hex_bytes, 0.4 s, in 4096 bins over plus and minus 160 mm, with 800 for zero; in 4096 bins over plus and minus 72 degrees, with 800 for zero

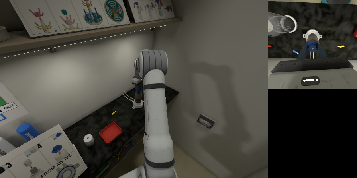R 40 551 701, 0 100 0, -62 0 -78, 36. Base. Camera 726, 0 61 79, 100 0 0

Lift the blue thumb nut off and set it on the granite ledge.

7FC7F88017FA80BD07ABB800800800
